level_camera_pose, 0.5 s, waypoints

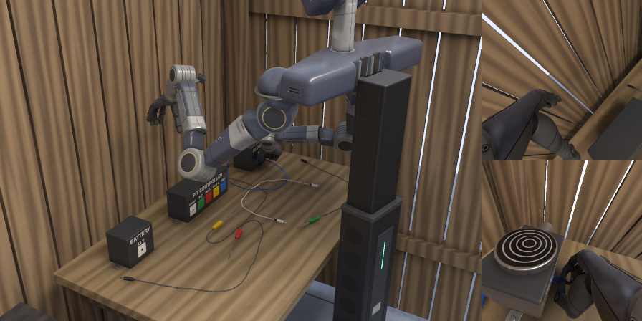R 82 1015 2059, -34 91 24, 58 0 81, 0, tips 17 36 106, 19 56 108, 6 45 63, -10 43 57, -22 41 51. L -257 716 1736, 0 100 0, 70 0 -72, 96, tips 15 12 123, 21 -106 124, 4 -106 125, -13 -107 122, -28 -104 102. Base. Camera 1048, 0 44 90, 100 1 0
R520754765466591524558500581000t500500500i500500500m500500500r500500500l500500500 L436679684500600500570500428096t500500500i500500500m500500500r500500500l500500500 B500500500

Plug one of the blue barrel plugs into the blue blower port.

R518753766470592524561499580001t504523485i505478483r500501500l501499501
